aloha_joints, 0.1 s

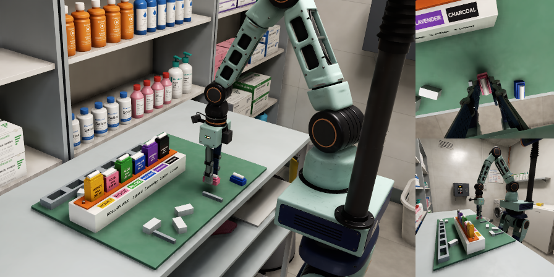R joints 18 29 14 129 -16 24 5, 396 -41 64, 0 0 -100, 6 -100 0, 24. Torso joints 435. Base. Camera -249 1133 847, 44 -78 -44, -85 -52 6
[0.322, 0.499, 0.239, 2.251, -0.287, 0.415, 0.092, 0.17, 0.435, 0.000, 0.000, 0.000]

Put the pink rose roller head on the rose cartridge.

[0.313, 0.470, 0.310, 2.196, -0.290, 0.508, 0.011, 0.01, 0.435, 0.000, 0.000, 0.000]
